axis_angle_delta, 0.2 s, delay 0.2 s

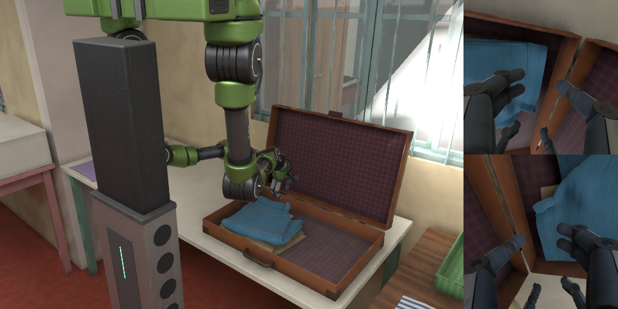R 571 -62 910, 24 10 -97, -97 9 -23, 42, tips 0 -30 146, 12 29 146, -12 29 146. L 572 60 911, 23 -10 -97, 97 8 23, 42, tips 0 30 145, 12 -29 147, -12 -29 146. Base. Camera -662 -854 1699, 69 60 -39, 65 -76 -2

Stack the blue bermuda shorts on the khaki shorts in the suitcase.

right position: -0.2 0.0 0.2; rotation: -0.04 -0.99 0.13 0.1; gripper: 4.1; thumb: 0.0 0.0 0.0; index: 0.0 0.0 0.0; middle: 0.0 0.0 0.0
left position: -0.1 0.0 0.2; rotation: -0.11 -0.99 0.13 0.1; gripper: 4.2; thumb: 0.0 0.0 0.0; index: 0.0 0.0 0.0
base: 0.0 0.0 0.0
